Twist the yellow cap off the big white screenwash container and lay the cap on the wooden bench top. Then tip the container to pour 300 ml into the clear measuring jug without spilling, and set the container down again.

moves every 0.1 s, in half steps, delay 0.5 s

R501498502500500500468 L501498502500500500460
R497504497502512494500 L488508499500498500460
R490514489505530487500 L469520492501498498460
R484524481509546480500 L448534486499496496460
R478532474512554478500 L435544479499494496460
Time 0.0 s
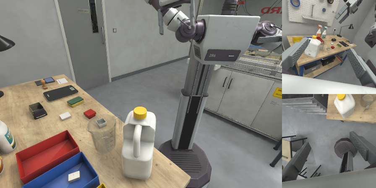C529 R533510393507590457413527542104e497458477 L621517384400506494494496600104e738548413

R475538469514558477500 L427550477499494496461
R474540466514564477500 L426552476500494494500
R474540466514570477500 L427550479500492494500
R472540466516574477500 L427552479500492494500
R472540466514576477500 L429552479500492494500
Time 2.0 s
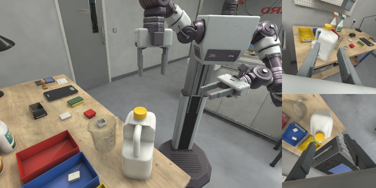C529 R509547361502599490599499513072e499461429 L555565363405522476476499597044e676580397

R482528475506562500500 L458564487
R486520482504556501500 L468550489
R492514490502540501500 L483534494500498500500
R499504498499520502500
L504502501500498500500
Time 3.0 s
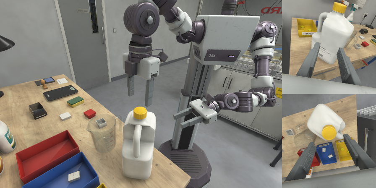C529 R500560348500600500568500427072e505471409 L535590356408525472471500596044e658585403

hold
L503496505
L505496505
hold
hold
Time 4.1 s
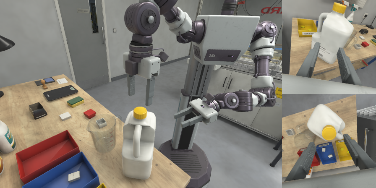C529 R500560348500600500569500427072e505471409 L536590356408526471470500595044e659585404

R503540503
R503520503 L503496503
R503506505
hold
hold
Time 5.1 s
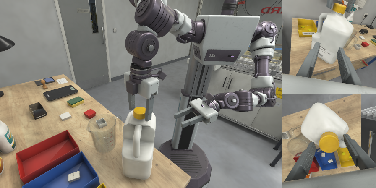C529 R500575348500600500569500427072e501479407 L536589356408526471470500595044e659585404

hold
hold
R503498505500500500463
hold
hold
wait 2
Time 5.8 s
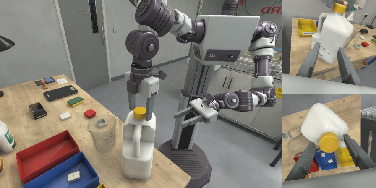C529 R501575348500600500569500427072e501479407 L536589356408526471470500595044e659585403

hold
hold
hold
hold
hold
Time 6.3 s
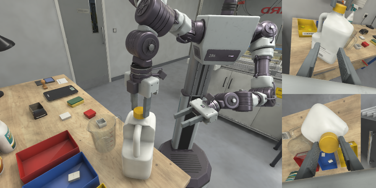C529 R501575349500600500569500427047e501479407 L536589356408526471470500595044e659585403

hold
hold
R501496502500498500500
R501496502500490500500
R503496503500478500500
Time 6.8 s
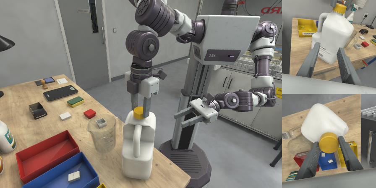C529 R501575348500600500569500427046e501479407 L536589356408526471470500595044e659585403

R503496503500462500500
R503496503500450500500
R504496501500440500500
R503496503500432500500
R503496503500428500500
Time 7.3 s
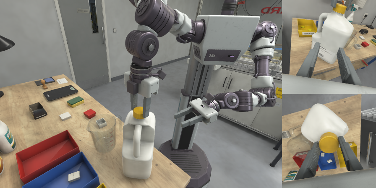C529 R500575349500600500572500430046e502479407 L536589356408526471470500595044e659585404

R503496503500428500500
R503496503500430500500
R503496503500430500500
R503496503500430500500
R503496503500430500500
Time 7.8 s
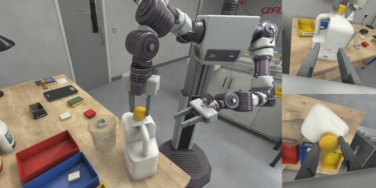C529 R500575348500600500596500473046e503476406 L536589356408526471470500595044e659585403

R503496503500430500500
R503496503501430498500e502506494
R503496505500434500500
R503496505500442500500
R503496503500456500500
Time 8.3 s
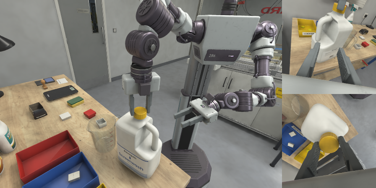C529 R500575348500600500592500539046e506473406 L536589356408526471470500595044e659585403

R503496503500468500500e502508492
R503496503500482500500
hold
hold
hold
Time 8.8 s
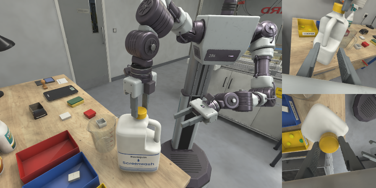C529 R500575349500600500562500579046e507472406 L536589356408526471470500595044e659585403

hold
hold
hold
hold
R503494505500500500520 L483502495
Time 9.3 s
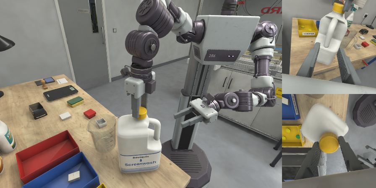C529 R500575348500600500553500585046e507472406 L536589356408526471470500595044e659586403

L460506486500502500500
L439510480
R501500502 L433514478501502498500
L439514482
R503498503500502500500 L448512486e445462481
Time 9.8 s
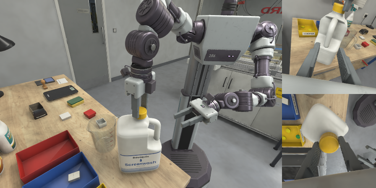C529 R500575348500600500553500585047e507472406 L536590356408526471470500595044e659586403

R505496503500512500500 L457510489e454460480
R505496503500524500500 L463508490e458460481
R503498503500540500500 L479504494
R501498502500554500500
R501498502500568500500
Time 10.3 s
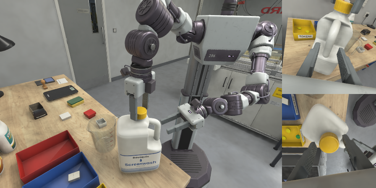C529 R500575348500600500553500585066e507472406 L520593351407526473472500596044e645579400

R503498503500582500500
R503498503500594500500
R503498503500602500500
R501498502500600500500
R503498503500592500500
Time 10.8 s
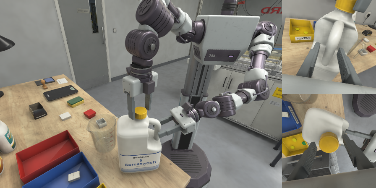C529 R500575348500600500577500564066e505473406 L513595349408526473472500596044e637573397

R503498503500578500500
R503498505500564500500
R503496505500550500500
R503496503500534500500
R503498503500518500500
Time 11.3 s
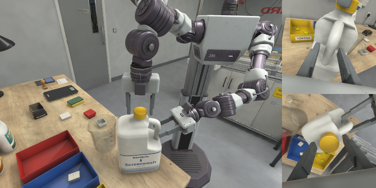C529 R500575348500600500599500487066e502478407 L513595349408526472471500596044e637573397

hold
hold
hold
hold
hold
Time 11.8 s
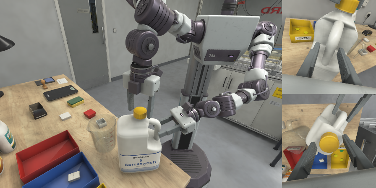C529 R501575349500600500583500444066e500480407 L513595349408526472471500596044e637573397

hold
hold
R503498503500500500469 L503496503500500500469
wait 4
R501498502
hold
hold
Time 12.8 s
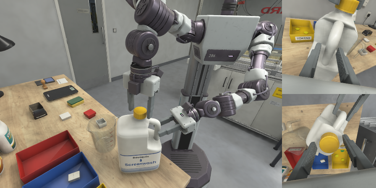C529 R501575349500600500582500443066e500480407 L513595349408527472471500596034e637573397

hold
hold
hold
hold
hold
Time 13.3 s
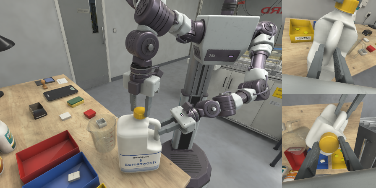C529 R501575348501600500582500443047e500480407 L513595349408527473472500596024e637573397

hold
R501498504499492502500
R501498504499476502500
R501498504500454500500
R503496505500430500500 L504498501
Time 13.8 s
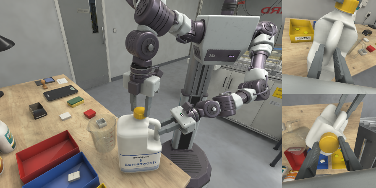C529 R501575348501600500582500443046e500480407 L513595349408527473472500596023e637573397

R503496505499408502500
R503496505499392502500 L504498501499504502500
R503496505500386500500 L504498501
R503496503500384500500
R503496503500386500500
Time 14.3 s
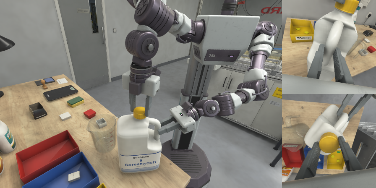C529 R501575349501600500591499458046e501480407 L513595349408527471470500595023e637573397

R503496503500388500500
R503496503500388500500e512492493
R503496503500388500500
R503496503501386498500e502504494
R503496503501386498500
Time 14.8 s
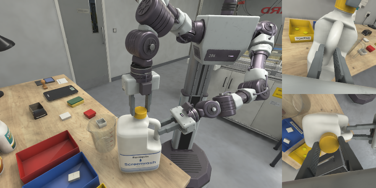C529 R500575349500600500582500557046e505474406 L513595349407526473472500596023e637573397

R503496503501388498500e499508496
R505496505500388500500e501506496
R505496505500386500500e499508496
R503496505501386498500e502506494
R503496505501386498500e502506492
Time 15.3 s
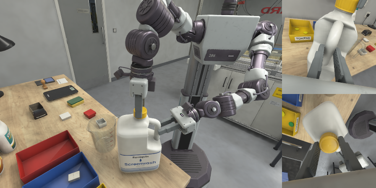C529 R500575349500600500508500600046e507472406 L513595349407526473472500596023e637573397

R503496505501388498500e504504493
R503496505500386500500e502506492
R503496505502388501500e504504491
R503496505502388501500e504506491
R503496505500386500500e502508492
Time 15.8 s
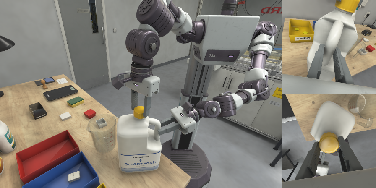C529 R500575348500600500416500554046e507472406 L513595349407526473472500596023e637573397

R503496505500388500500e504504493
R501496504500388500500e504504491
R501496504502386501500e504504491
R501496504502386501500e504506491
R503496503500398500500
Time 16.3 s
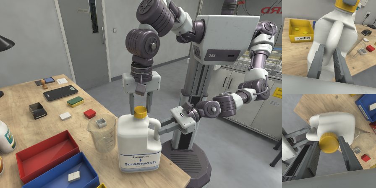C529 R501575348500600500405500468046e507472406 L513595349407526473472500596023e637573397

R503498503500418500500
R501492502500448500500
R501484502500476500500
R501484502
R503490503
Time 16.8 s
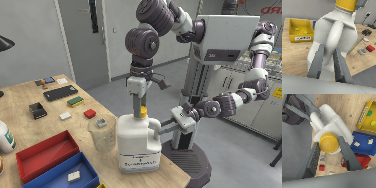C529 R501574349500600500474500403046e507472406 L513595349407527473472500596023e637572397

R503496503499500502500
hold
hold
R503476503 L504498501500500500520
R500458506
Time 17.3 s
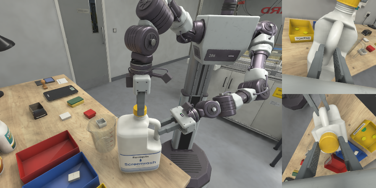C529 R501572349501600500505500400046e509469406 L513595349407526473472500596023e637573397

R491458520
R479472540
R468484552500504500500
R465492553500506500500
R478498536 Le499486487
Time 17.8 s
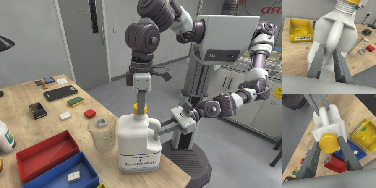C529 R501570349500600500506500400046e509468406 L513595349407527473472500596026e637572396

R494498515 Le505476474
R504496501502500501500 Le506468469
Le504464468
Le502462469
Le497460472
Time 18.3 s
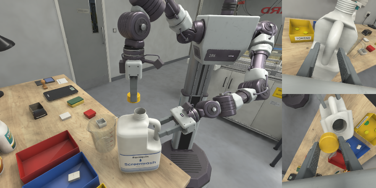C529 R494565358500600500503500400046e505463415 L513595349407527473472500596044e637573397

R494498515498502499500 L506496508e502466476
R478498538498506499500 L526490511e524480477
R461498562500510500500 L549486517e551498480
R451498578500510500500e460508558 L566480524e571504481
R444498587500512500500e458512566 L572480531498498501500
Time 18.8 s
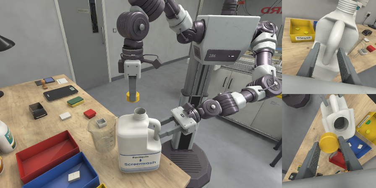C529 R494565358500600501503501400046e505463416 L514595349407526473472500596044e640566389

R440500594502512501500e461512570 L563488545497496505500
R435502597502514501500 L544502561496494507500
R433504598501514502500 L518518573497492510500
R432504600501514502500 L496530580495490511500
R432504600502514501500 L481538582495488513500
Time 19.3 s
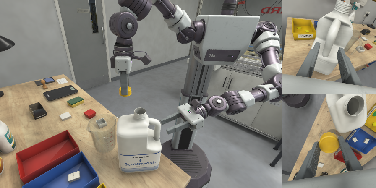C529 R485565371500600499497499400046e499463426 L523592352408526473472500596044e650562384

R435506599500516500500 L474540582494488515500e455564571
R435510597500516500500 L471540581494488515500e445556575
R435516597501516502500 L472538575495488513500
R438528593501516502500 L477532564495488511500
R442542588501514502500 L483524547496492509500
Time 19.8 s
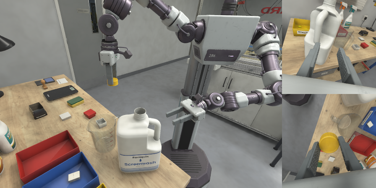C529 R468566395500600500485500401046e490466446 L530596368408519466465501594044e660573390

R448560579502514501500 L493512527
R458576566500514500500 L500502508499498502500
R472596544499516502500
R485606525499514502500
R495612511501514502500
